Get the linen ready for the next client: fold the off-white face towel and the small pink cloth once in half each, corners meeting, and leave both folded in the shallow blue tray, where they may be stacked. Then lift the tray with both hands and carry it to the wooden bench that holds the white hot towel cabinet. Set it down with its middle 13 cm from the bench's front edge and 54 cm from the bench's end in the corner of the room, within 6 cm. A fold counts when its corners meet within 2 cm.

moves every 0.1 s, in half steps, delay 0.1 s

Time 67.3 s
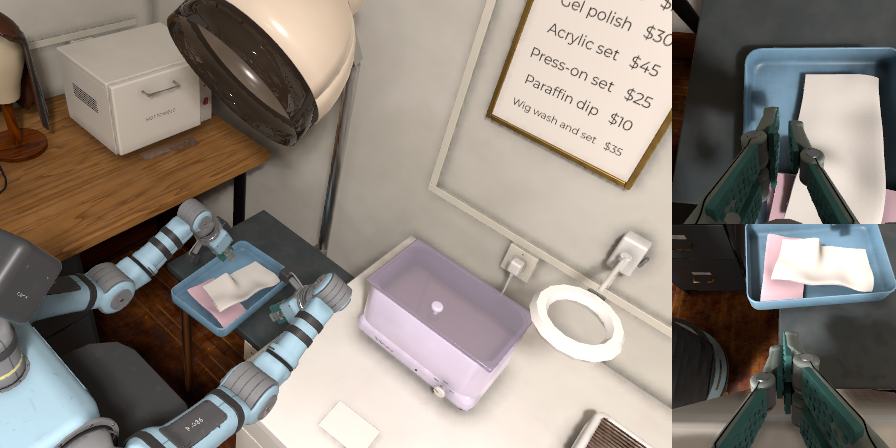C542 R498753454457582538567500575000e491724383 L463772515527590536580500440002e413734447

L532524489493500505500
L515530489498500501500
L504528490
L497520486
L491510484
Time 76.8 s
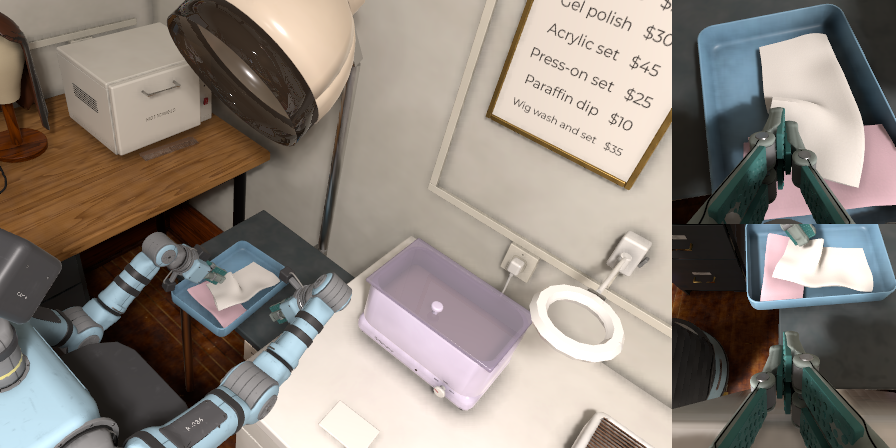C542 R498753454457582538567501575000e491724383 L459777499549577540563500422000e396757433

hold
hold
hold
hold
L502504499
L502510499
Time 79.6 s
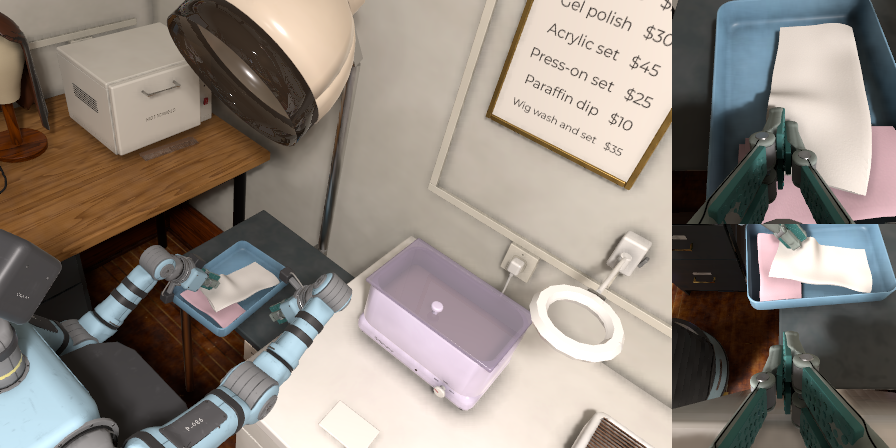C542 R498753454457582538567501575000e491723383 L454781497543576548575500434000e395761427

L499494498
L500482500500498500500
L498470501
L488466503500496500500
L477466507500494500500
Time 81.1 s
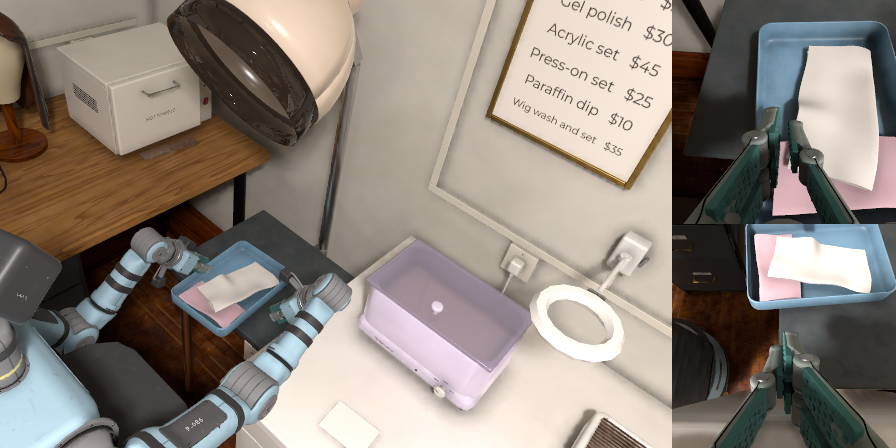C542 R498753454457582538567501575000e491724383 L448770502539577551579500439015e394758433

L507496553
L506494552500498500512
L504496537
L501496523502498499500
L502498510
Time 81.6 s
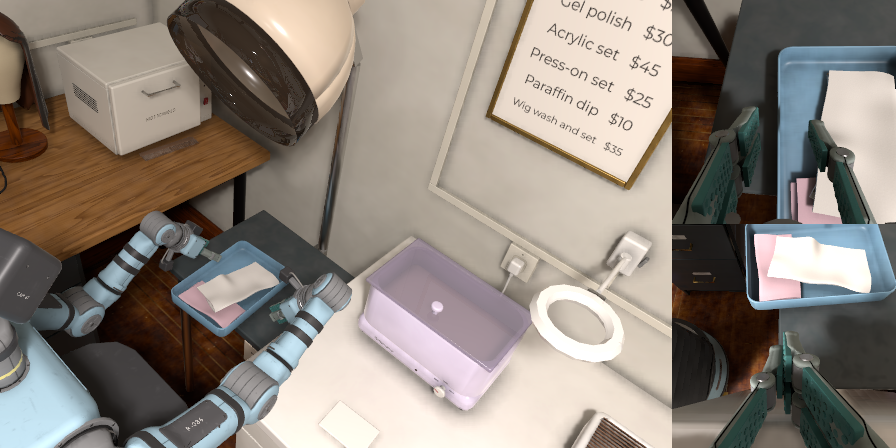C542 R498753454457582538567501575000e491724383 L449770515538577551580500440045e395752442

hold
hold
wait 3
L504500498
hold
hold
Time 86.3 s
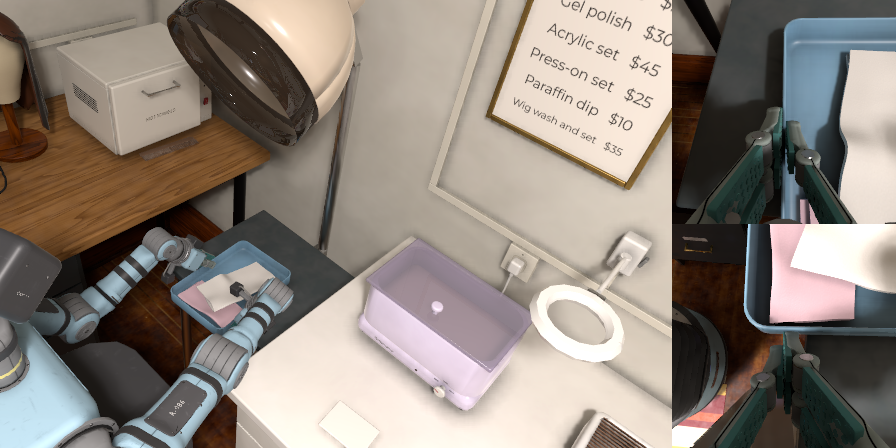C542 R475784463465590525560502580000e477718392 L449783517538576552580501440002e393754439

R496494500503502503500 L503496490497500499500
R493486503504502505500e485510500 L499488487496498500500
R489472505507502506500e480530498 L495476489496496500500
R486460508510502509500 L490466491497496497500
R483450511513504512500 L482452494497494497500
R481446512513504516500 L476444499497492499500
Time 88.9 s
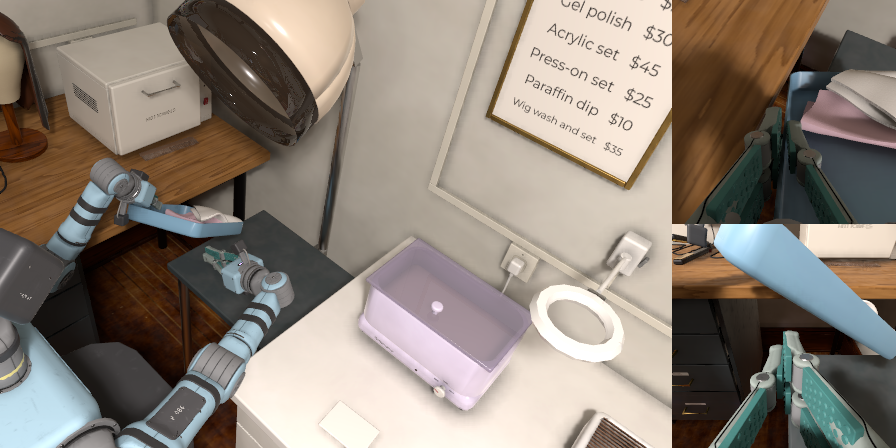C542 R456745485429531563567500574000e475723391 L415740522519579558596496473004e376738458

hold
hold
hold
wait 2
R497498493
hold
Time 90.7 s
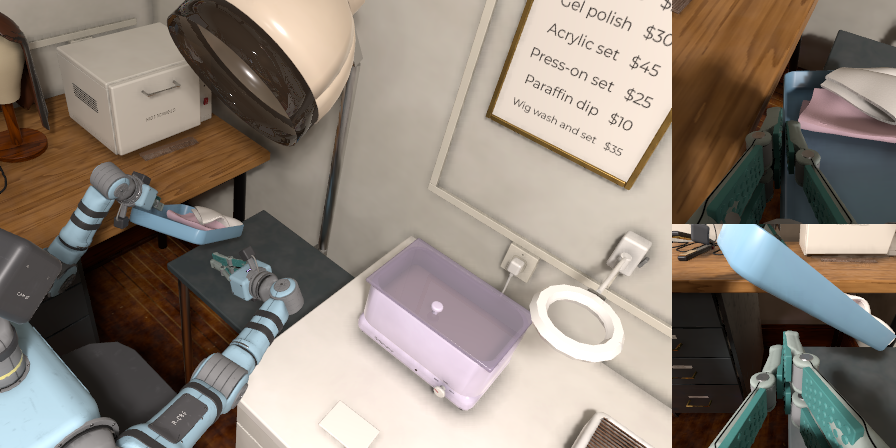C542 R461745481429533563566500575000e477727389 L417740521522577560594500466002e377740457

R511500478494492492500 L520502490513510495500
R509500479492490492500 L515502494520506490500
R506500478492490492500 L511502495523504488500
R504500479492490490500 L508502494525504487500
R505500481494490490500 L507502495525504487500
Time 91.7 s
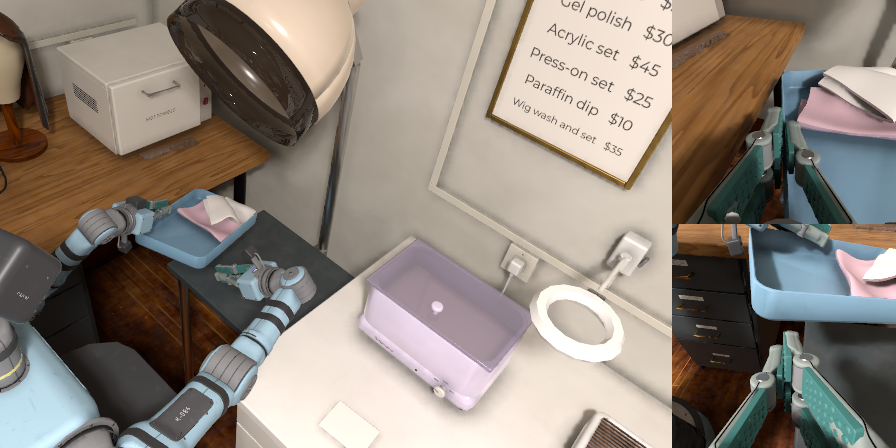C542 R465746473427549548555500584000e481721390 L422741519539541583591499458002e362752444

L507502495520504492500
L507502495515502494500
L507502495509500496500
L505502496
hold
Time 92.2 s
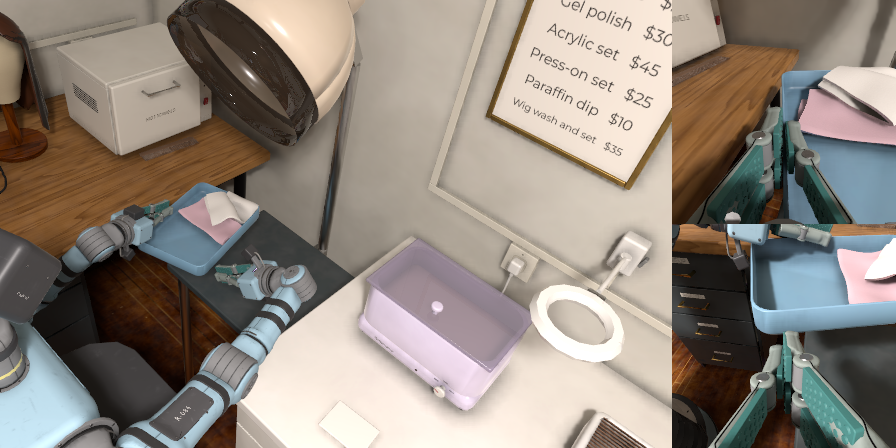C542 R465746472427550547554500584000e481720390 L423741518542527587590500456002e358757438

L504500498499500498500
hold
hold
hold
R497500497 L503500497
R493500499
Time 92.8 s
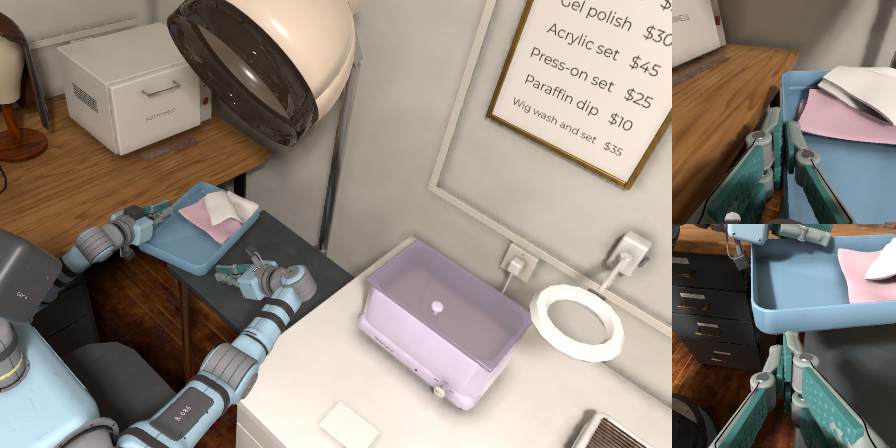C542 R465746472427550547554500584000e481720390 L423741518542527587590499456002e358757438

R489500500
R487500501
R487500501
R489500500
R493500499
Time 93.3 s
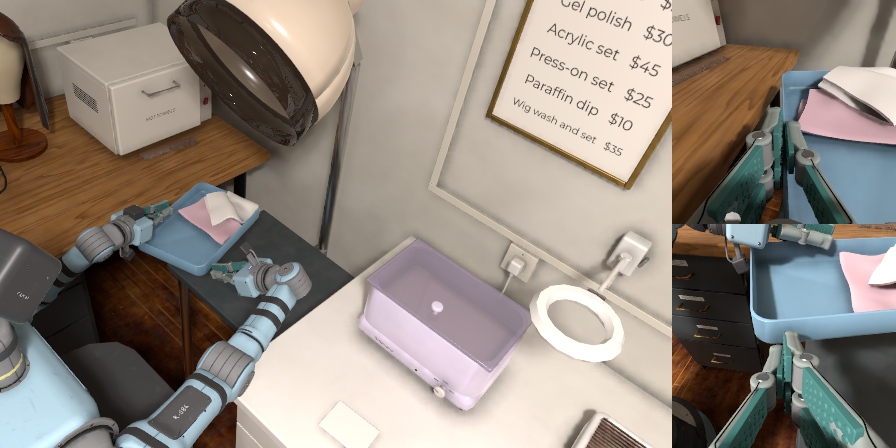C542 R462745474427550547554500584000e480720390 L422741518542527587590499456002e358757438

R495500498
hold
hold
R500504494 L506502498
R501508493499502498500 L507506497
R505514491496502495500 L508514494
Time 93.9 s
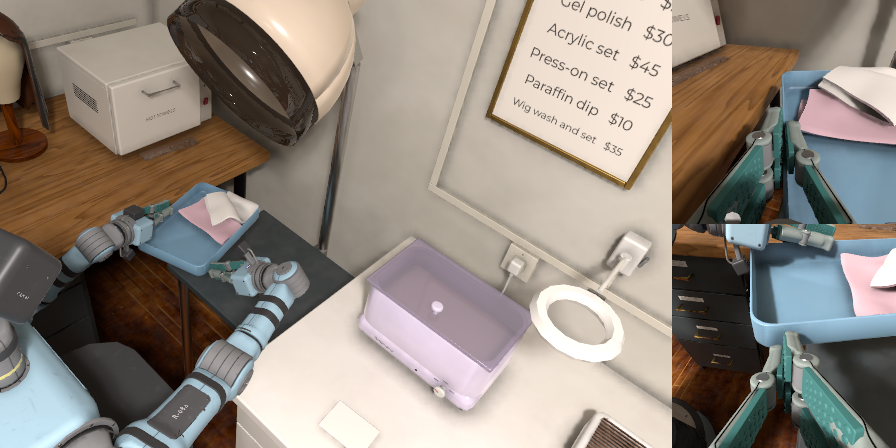C542 R461746474427550547554500584000e479720391 L423741518542527587590500456002e358757438

R507518491495502493500 L512520493
R509524490494502492500 L516524491
R511528489494504490500 L517530489502502499500
R512532487493504488500 L521536487
R514536488493504488500 L523540486
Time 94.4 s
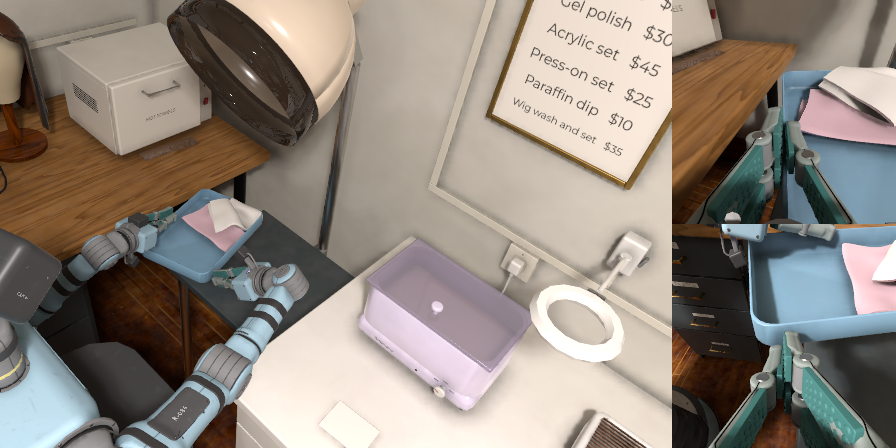C542 R463751473432557546556500583000e479722390 L425747517542526587590500456002e361760433

R516540487490506487500 L523542486499502498500
R518544486489506485500 L524544484
R518544486489506485500 L524546484499504498500
R518544486489506485500 L525548483
R518546486487506484500 L525548483
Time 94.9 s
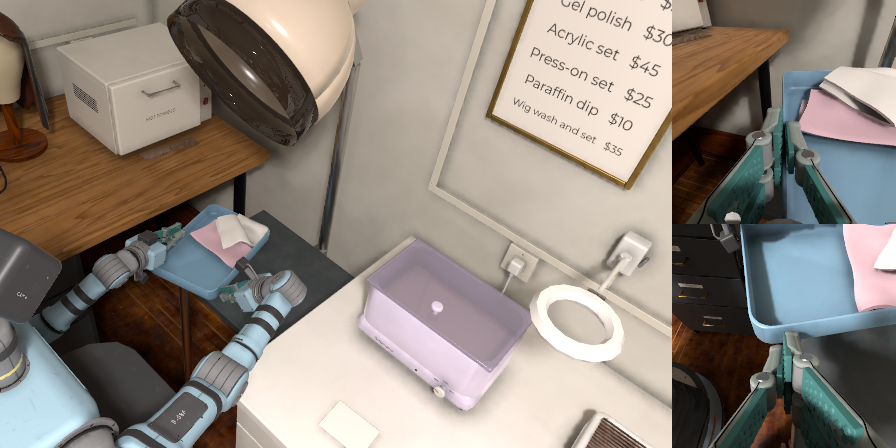C542 R468761470442569543560500580000e477726389 L430758515543526587590500456002e367765425

R518544486487506484500 L525546483500504500500
R518544486489506485500 L525546483
R518544486489506485500 L524548484
R516542487489504485500 L524544484
R514540488488504487500 L522542485499504498500
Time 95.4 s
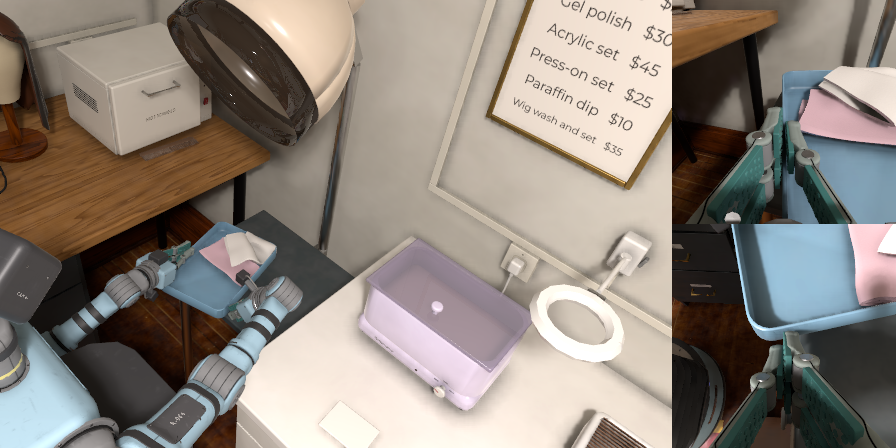C542 R474773466454581537564500577000e476728389 L436771512544526586589501455002e373768417

R511534489491504489500 L520536485
R511528491494504490500 L516532487
R507526491494504492500 L514528488
R505520491494504492500 L513522488499502498500
R501514493496502495500 L511516491
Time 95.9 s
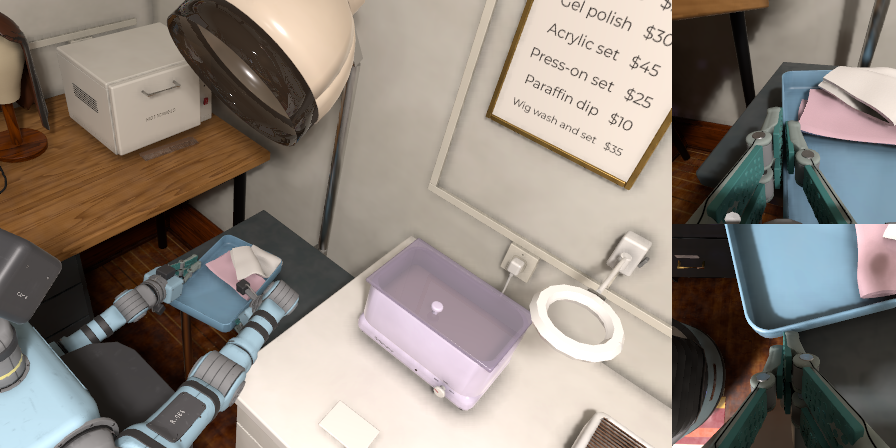C542 R478781464464588531566501575000e476726389 L441780510544525586589501454002e377769414

R500508496497502497500 L508510492
R498504496 L506506493
hold
hold
L502502495
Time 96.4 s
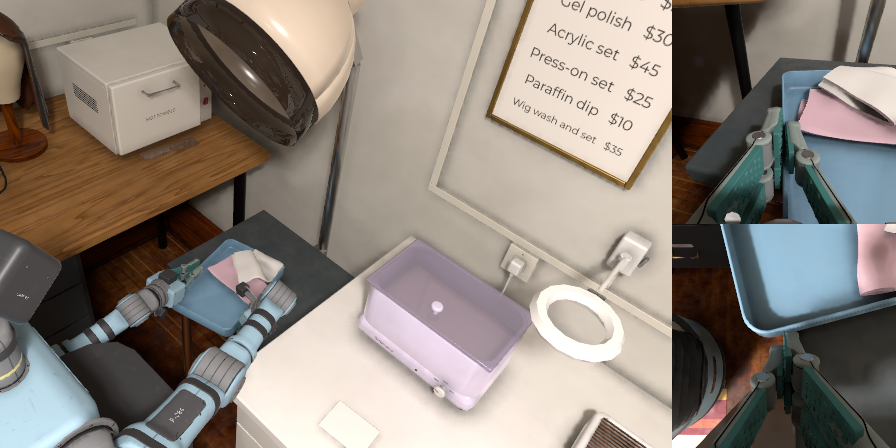C542 R479784463467590528567501574000e476725390 L442782509545525586588501453002e378769413

R497502497
R500502496
R505502491 L502502495500502500516
R511502489
R516500487
R516500487 L500500494
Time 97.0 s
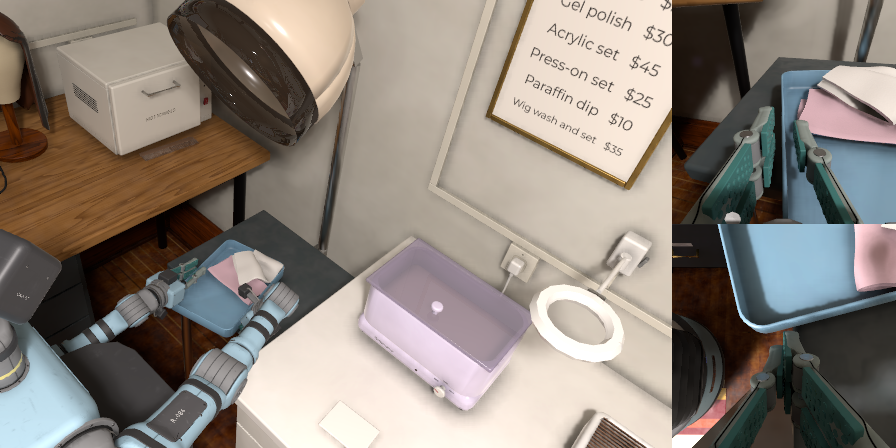C542 R480784463467590529567501574000e477725390 L442782508546526585588501453022e378769413

R513502488 L495498489
L493494483498500501500
L492484482496498502500
L493472483491498504500
L497460488483498507500
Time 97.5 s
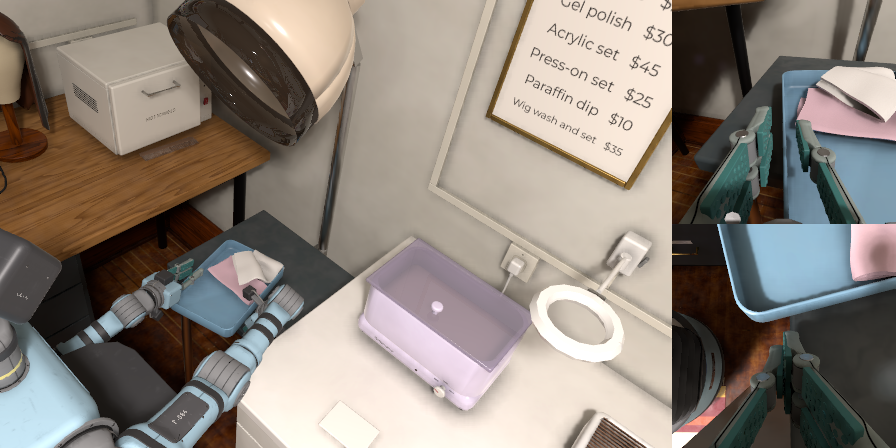C542 R482784462467590529567501574000e478725389 L440780505545528585588500453022e376770410

R500500496 L505456496480502510500
L513460499481506512503
L522470502486514514500
L530482505490522517500
L537492506492530518500
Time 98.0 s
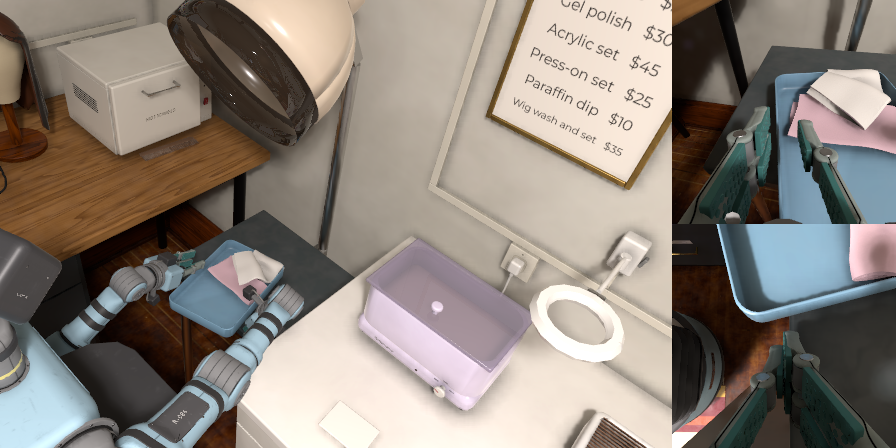C542 R483784462467590529567501574000e478725389 L442770504546545576585503447025e379768417

L537496506493532516504
L536496504493532516500
L536496504494532518500
L537496506494532518500
L537496506494534518504
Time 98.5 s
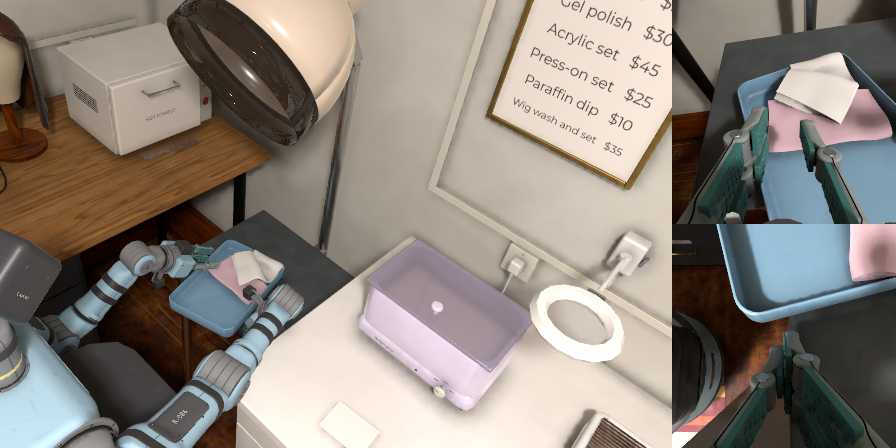C542 R483784462467590529567501574000e478725389 L452769506557558559566511426029e384762430

L537496506493534516500
L537496506493532516500
L536496504494532518500
R500500494 L535496505496532517504
L535496505494532518500
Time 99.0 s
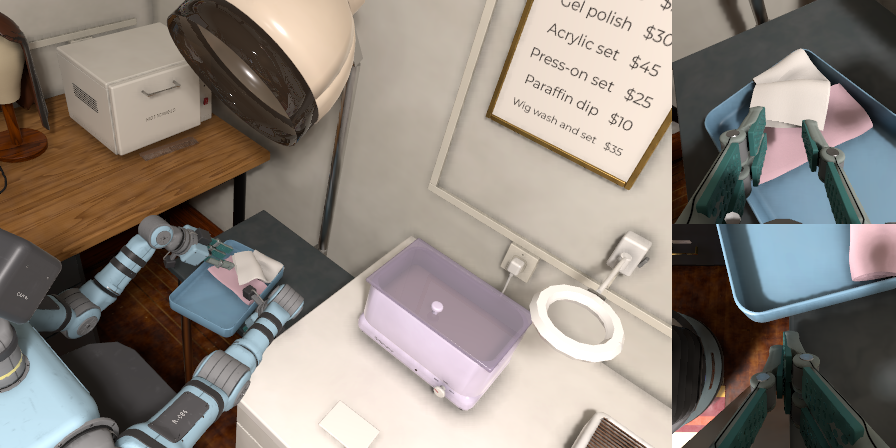C542 R483784462467590529567501574000e478725389 L462768508561570537539515409035e393753441

L535496505494532518500
L535494505495530515500
L532494504495528515503
L524496501496522512500
L513496501499512507500
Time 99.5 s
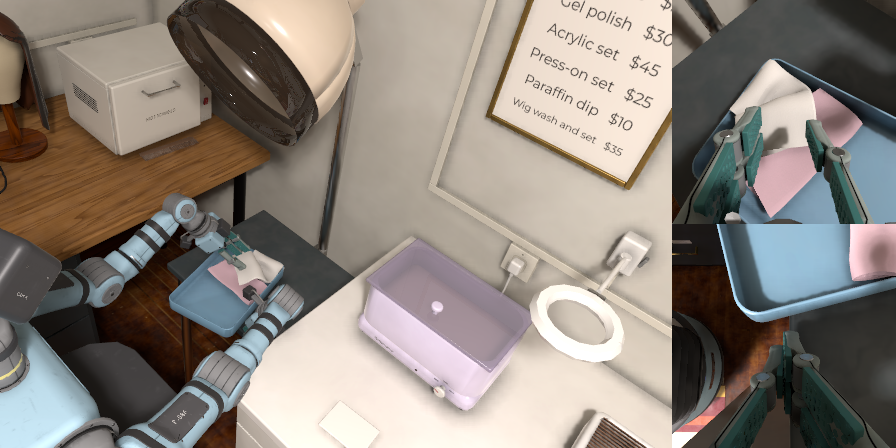C542 R483784462467590529567501574000e478725389 L470767510558580516510513401040e404737451

L506498500500506504500
L504500498501502502500
L501500497
hold
hold
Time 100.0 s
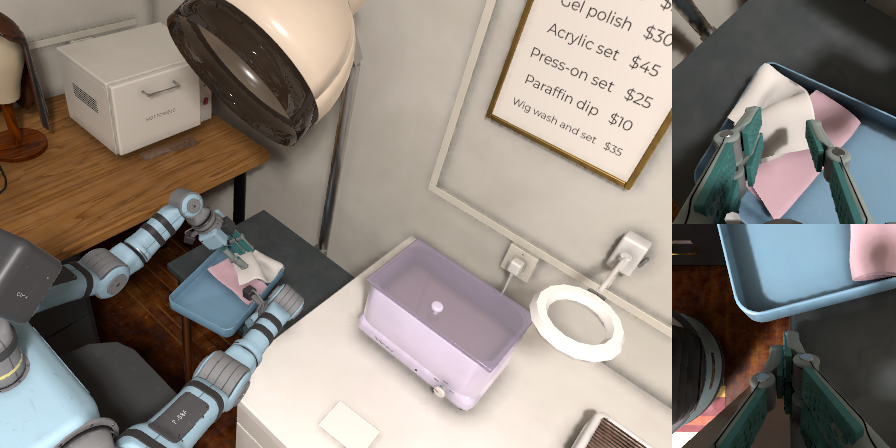C542 R483784462467590529567501574000e478725389 L472767510557581514505513401040e407732452

L504510500
L507520501500498500500
L508528503
L509534505500498500500
L507534501
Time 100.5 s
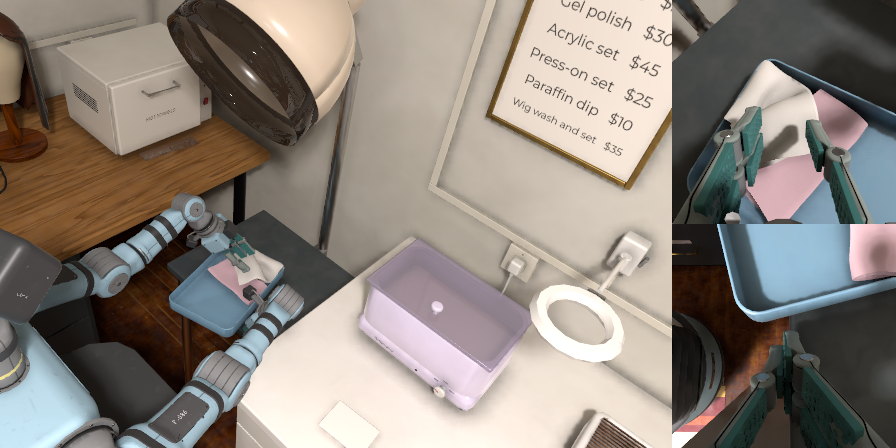C542 R483784462467590529567501574000e478725389 L473771511557581514506513401040e408731452

L504532498
L499526498
L499518498
hold
hold
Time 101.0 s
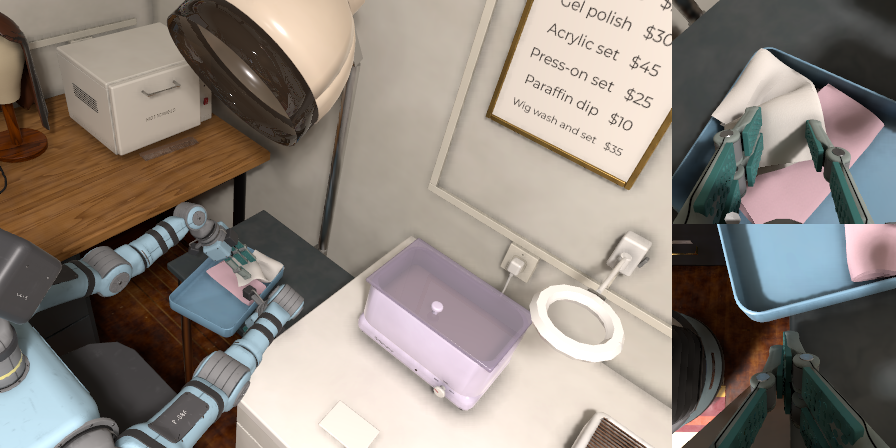C542 R483784462467590529567501574000e478725389 L474778512557581514506513401040e409730452

L500502496
hold
hold
hold
L498500496
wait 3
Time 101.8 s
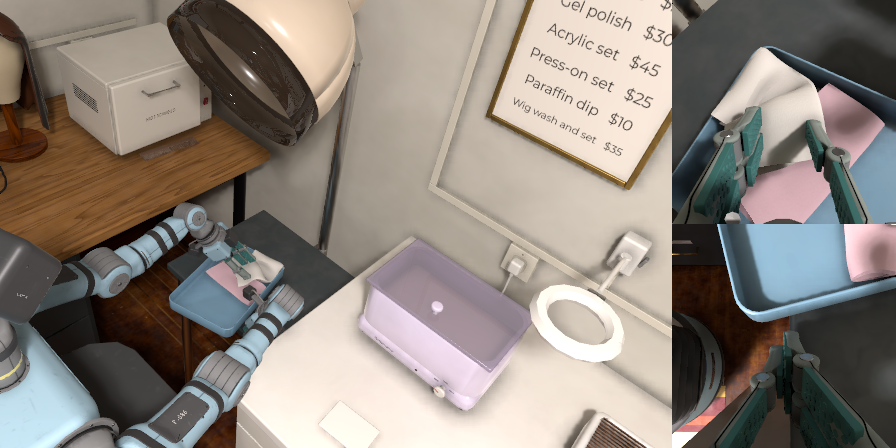C542 R483784462467590529567501574000e478725389 L473778512557581514507513401040e409731452

L498504496
L498508496
L500510496
L500510496
L500512496
L501512497
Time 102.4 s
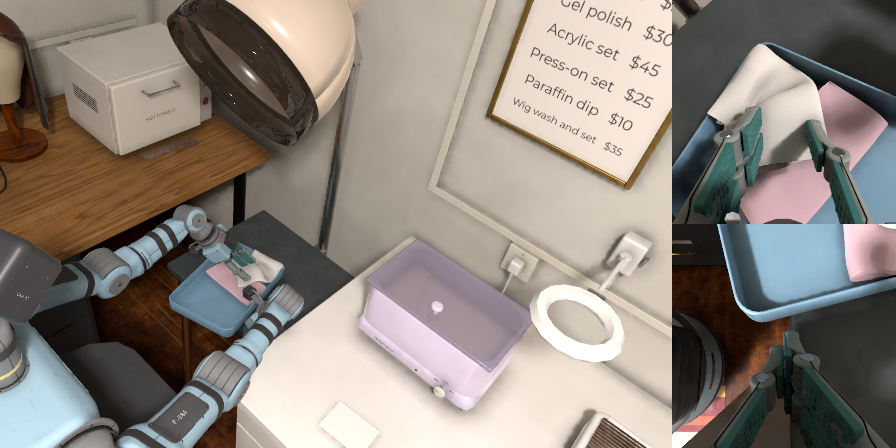C542 R483784462467590529567501574000e478725389 L473780512557581514507513401040e409731452

L500512496
L501500497
L499500498
hold
L500504496
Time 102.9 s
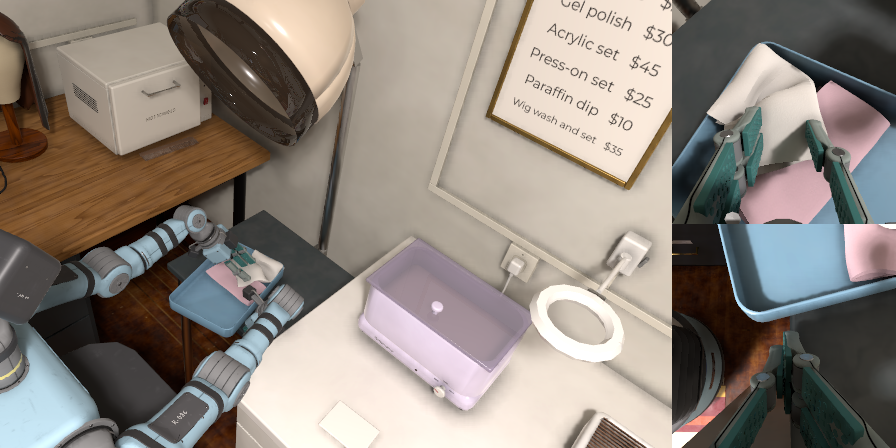C542 R483784462467590529567501574000e478725389 L473780512557581514507513401040e409731452

hold
hold
L496504495501496502500
L491504493503494501500
L488506487501490502500
L488506481500488500500
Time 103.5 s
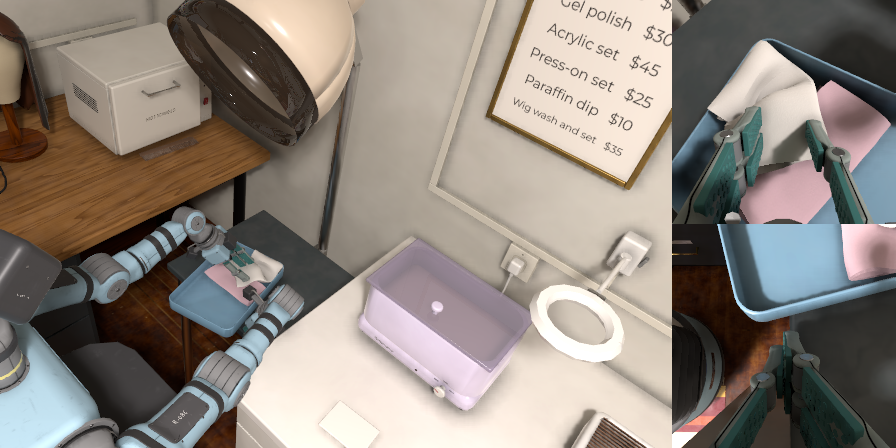C542 R483784462467590529567501574000e478725389 L472780511556581517510514402040e408734451

L489504479500488500500
L488504477498488501500
L487506475498486501500
L488506477498486501500
L492504482498490501500
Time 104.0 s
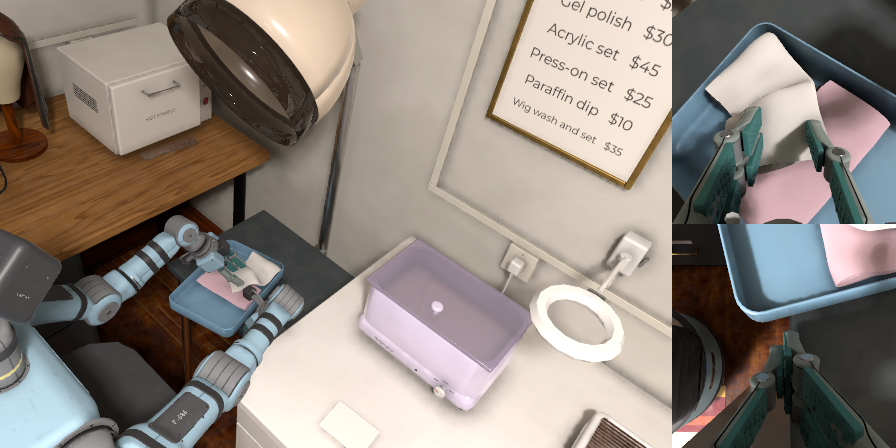C542 R483784462467590529567501574000e478725389 L468780506553581525522515404040e404745445

L497504486498494501500
L499504492
L500504496
hold
hold
L497504493500496500500
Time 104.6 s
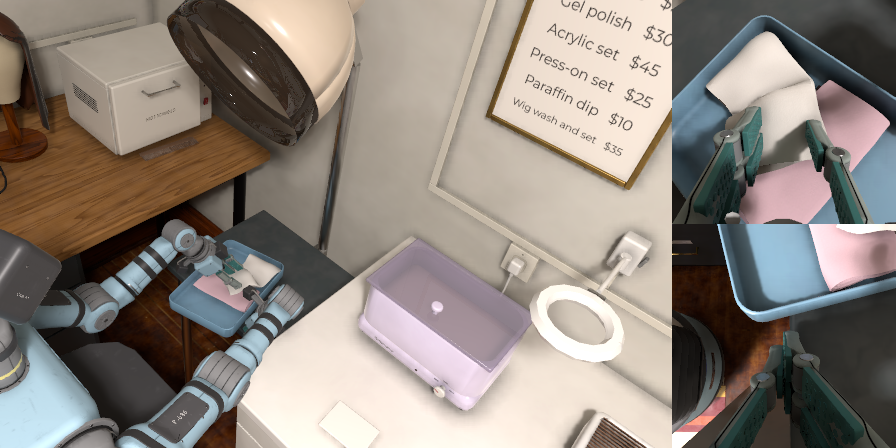C542 R483784462467590529567501574000e478725389 L467780504552581526526514405040e403748442

L495504487500492500500
L493504483498490501500
L490504480498488501500
L488504477500486500500
L487504475500484500500
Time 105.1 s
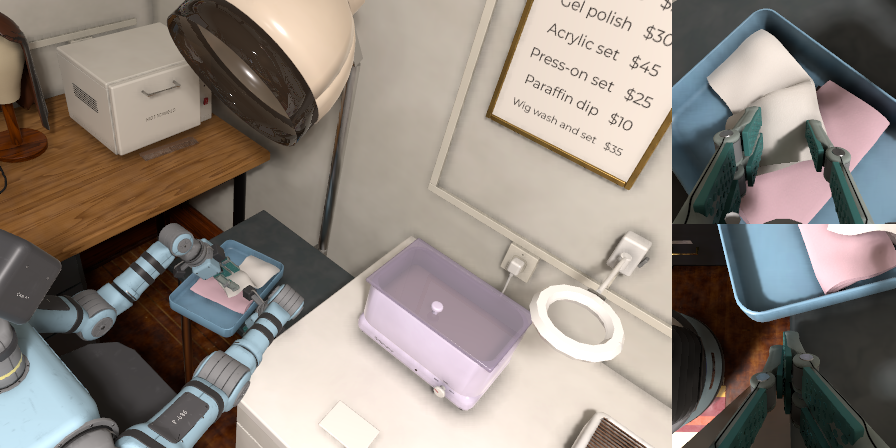C542 R483784462467590529567501574000e478725389 L465780502550581530533514407040e402751439

L487506475498484501500
L487506475498484501500
L487504475498482501500
L486504476498482501500
L488506477499486503500
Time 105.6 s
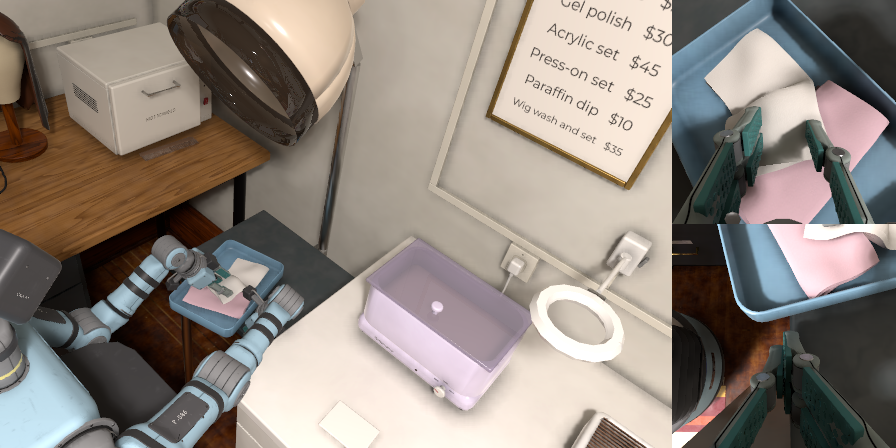C542 R483784462467590529567501574000e478725389 L461780496545581538547514413040e401757431

L490506480499488503500
L491504482498488501500
L494504485500490500500
L498504490
hold
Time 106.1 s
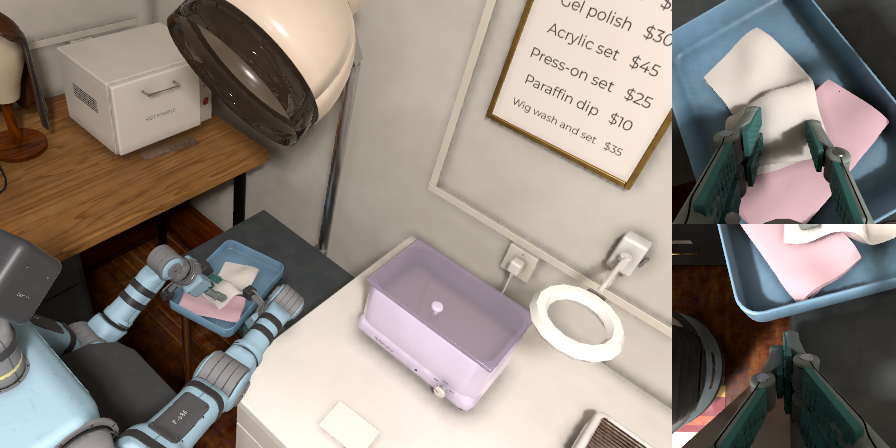C542 R483784462467590529567501574000e478725389 L458780491540581543557514419040e401760425

hold
L501498497
L501490497
L504478498
L504468498
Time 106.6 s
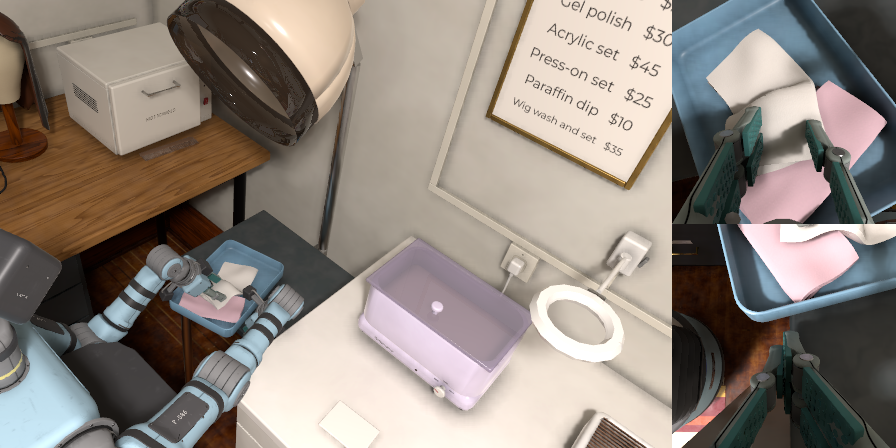C542 R483784462467590529567501574000e478725389 L457778491540581543557514419040e401760424

L501464502498496501500
L497466508497494499497
L489476520497486497497
L480490530495478498497
L475498539494474496500
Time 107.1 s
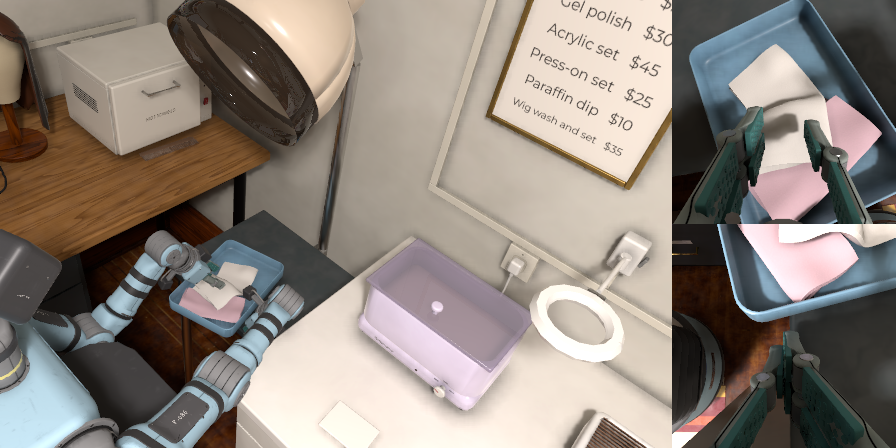C542 R483784462467590529567501574000e478725389 L456770494538582544564512424037e403757429

L470500543493470494500
L468502543493468494500
L468502543494468496496
L470502543494470496500
L473502539496472495500
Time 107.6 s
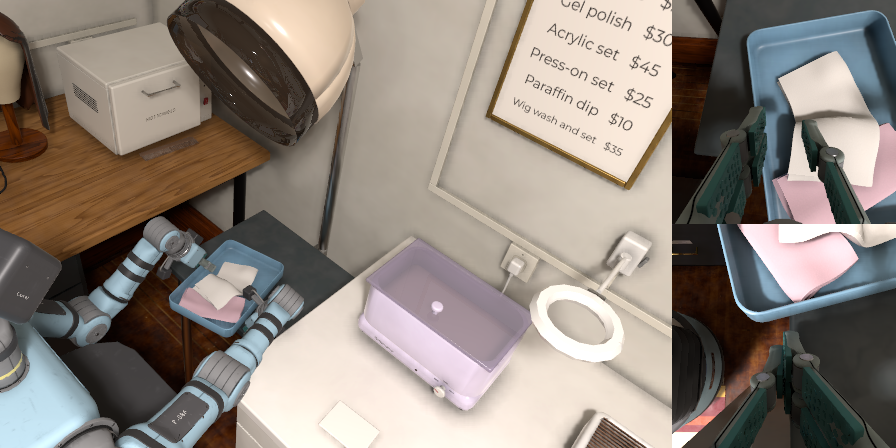C542 R483784462467590529567501574000e478725389 L447770506529583547583503444033e399753437

L479502528497478497500
L487500516497486499500
L496500506500494500500
L500500500
hold
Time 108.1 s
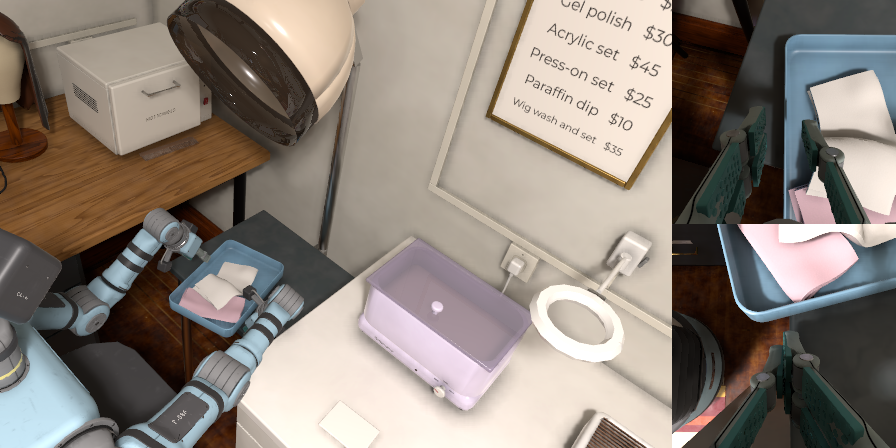C542 R483784462467590529567501574000e478725389 L443770512524584549590500456033e398751442

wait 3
L504502498
hold
hold
L502502499
hold
hold
L505500496500504500500
L507500495500508500504
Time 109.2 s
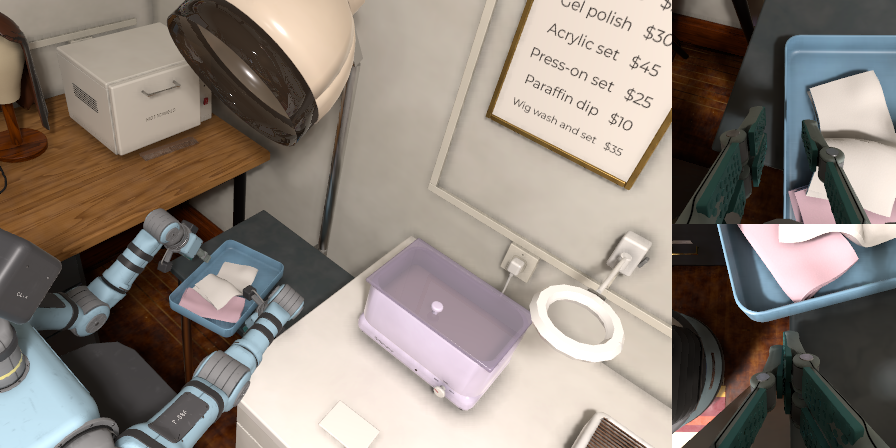C542 R483784462467590529567501574000e478725389 L443771512524584549590500456033e398751442

L510500494501516497500
L514500492501524497508
L517502489501532497500
L521502487501536497504
L523500486501536497500
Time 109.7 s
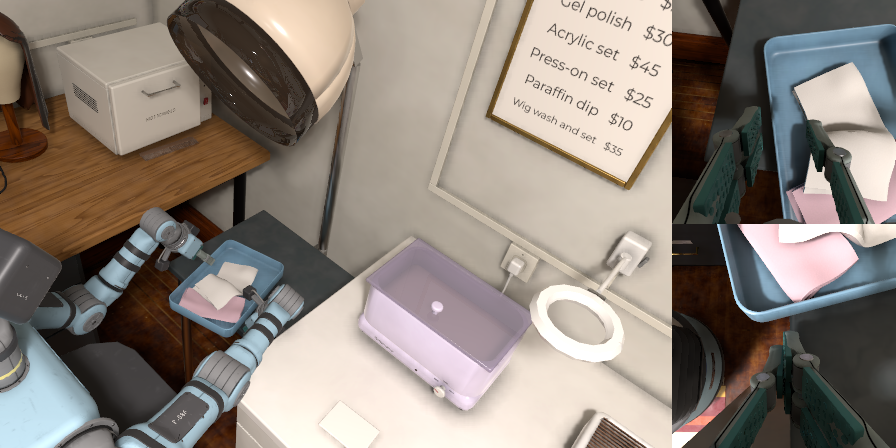C542 R483784462467590529567501574000e478725389 L446770510533583544581499441041e395751443

L521500487501536497504
L521500487500538496500
L521500487500538496504
L519500488501538497500
L519500488501536497504
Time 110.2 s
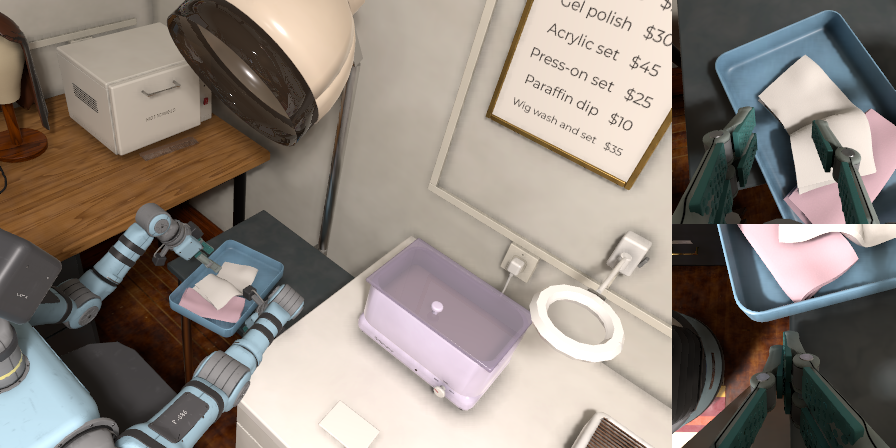C542 R483784462467590529567501574000e478725389 L451770507549582531556498417054e392749446

L520498485500536496500
L520498485500538496504
L520500485503538497500
L520502485501534497500
L520504485501528497503
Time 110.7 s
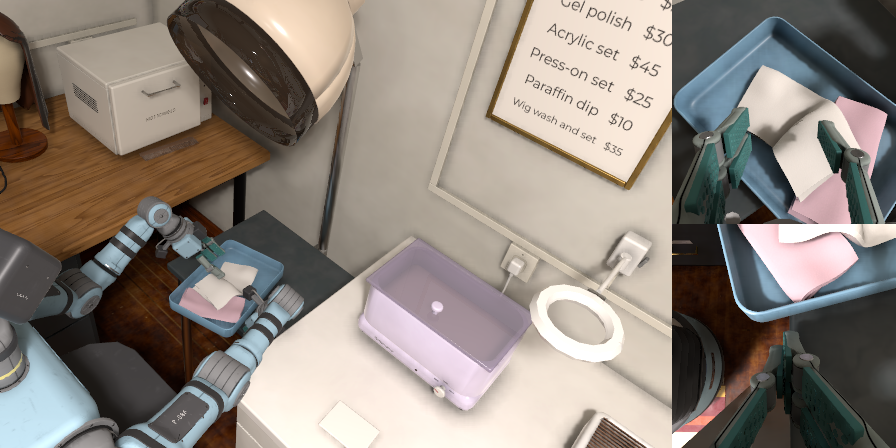C542 R483784462467590529567501574000e478725389 L456770504559580513524498403062e392745449

L517508484501522497500
L517510484502514499500
L515512485500506500500
L511510489500502500500
L508508492
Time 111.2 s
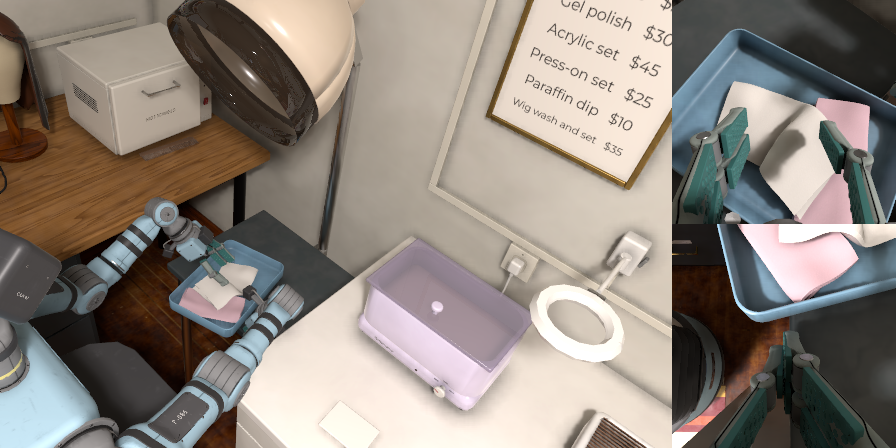C542 R483784462467590529567501574000e478725389 L461772501561579503507498400065e395743450

hold
hold
hold
hold
L501512497
L501522497
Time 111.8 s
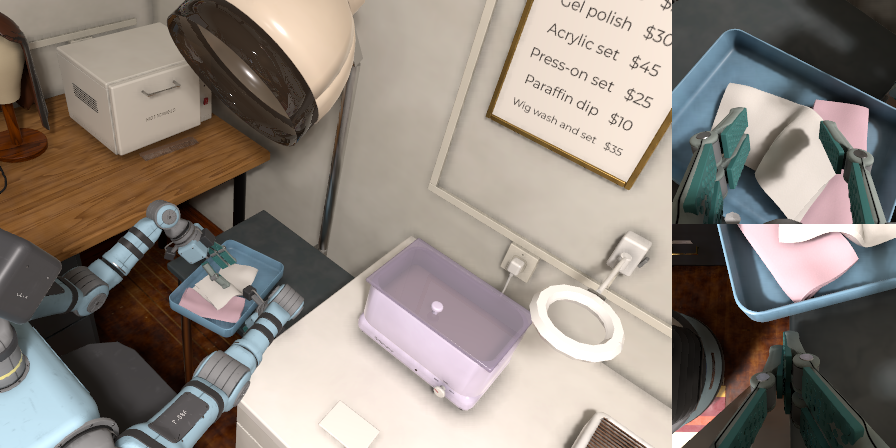C542 R483784462467590529567501574000e478725389 L462773500561579503506499400065e396744449

L501528497
L501530497
L499524498
L499516498
L501510497
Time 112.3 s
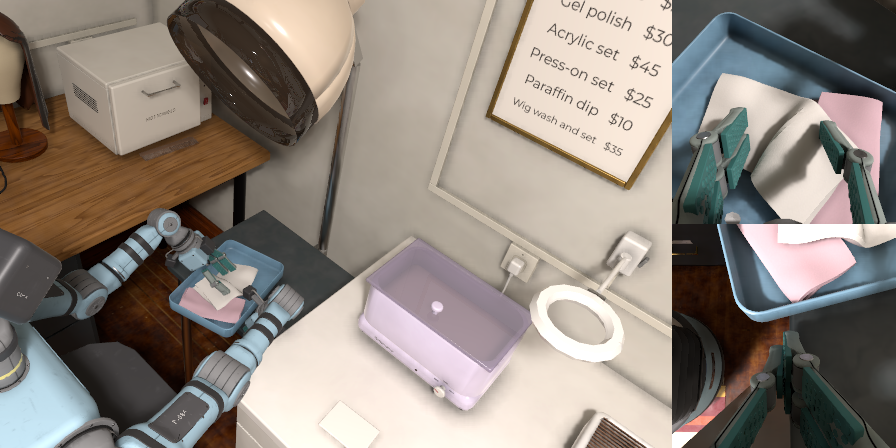C542 R483784462467590529567501574000e478725389 L462779500561579503506498400065e395745448

hold
hold
hold
L499504498
L499508498
L501510497
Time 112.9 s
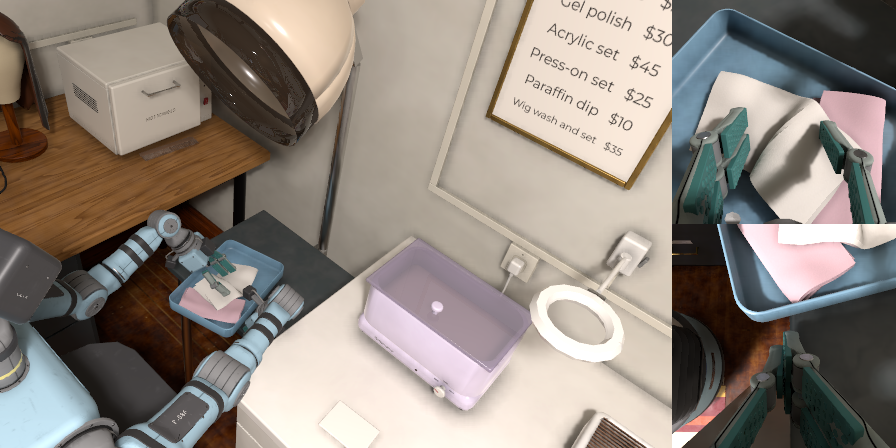C542 R483784462467590529567501574000e478725389 L462780500561579503506498400065e395746448

L501510497
L501510497
L501512497
L501514497
L501514497
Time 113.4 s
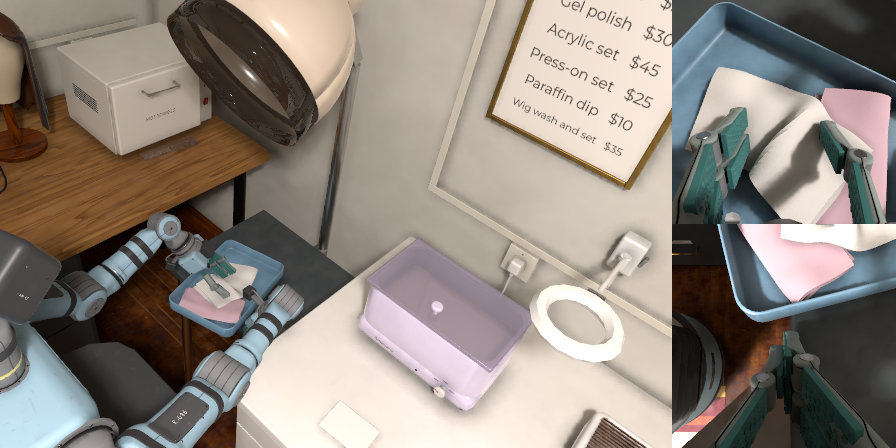C542 R483784462467590529567501574000e478725389 L462782500561579503506498400065e395746448

L501500497
hold
hold
hold
hold
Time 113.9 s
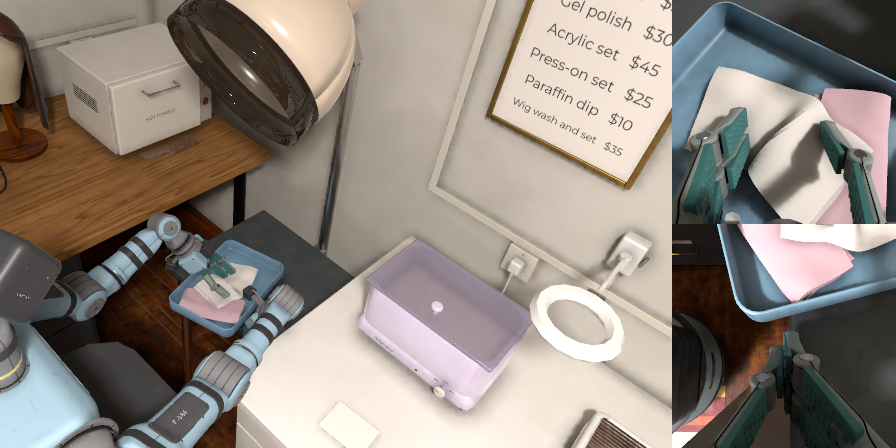C542 R483784462467590529567501574000e478725389 L462782500561579503507498400065e395746448

hold
L501506497498500501500
hold
L503506501499504498500
L505506502499508498505
L506506504501510497500
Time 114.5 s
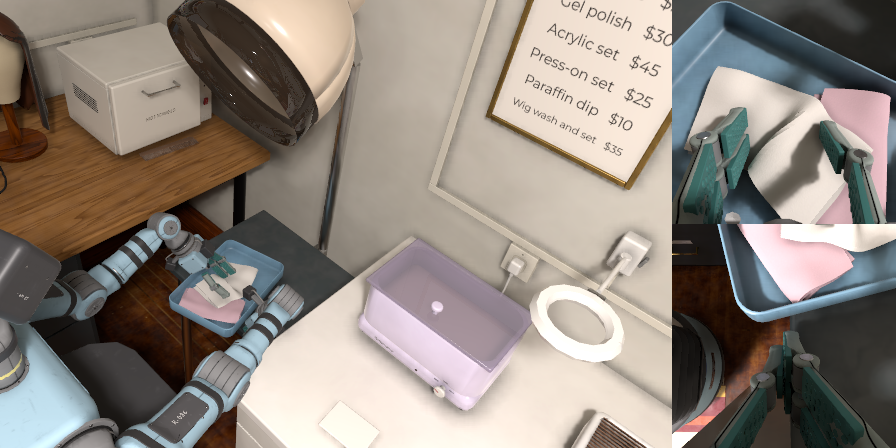C542 R483784462467590529567501574000e478725389 L462782500562578501505498400065e395745448

L507506506501510497508
L507506506500510496500
L506506504500508496506
L506506504501506497500
L506506504501506497506
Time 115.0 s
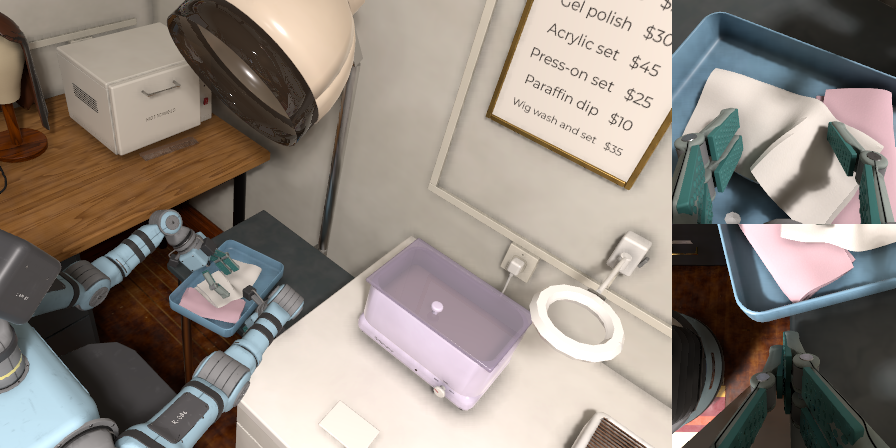C542 R483784462467590529567501574000e478725389 L463783502565576496496498400082e397741451

L504506500501504497500
L502504499
hold
hold
L503504501500504500500
